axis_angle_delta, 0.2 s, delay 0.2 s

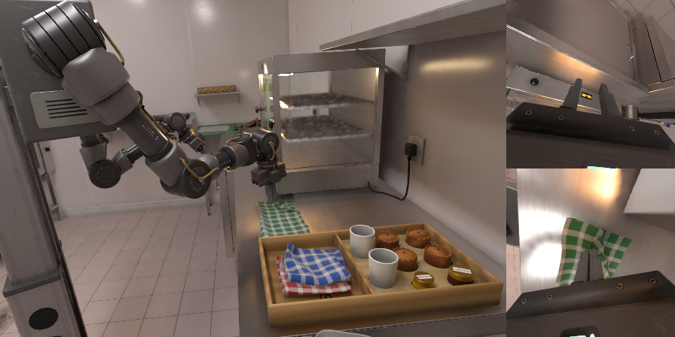R 579 -112 34, 10 3 -99, 99 6 10, 2. L 506 232 122, 59 -7 -81, 12 99 0, 33. Base. Camera 49 -933 456, 47 83 -30, 86 -51 -7

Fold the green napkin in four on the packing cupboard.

right position: 2.0 -0.1 1.5; rotation: 0.33 -0.94 0.03 9.8; gripper: 0.2
left position: 0.0 0.0 0.0
base: 0.0 0.0 0.0
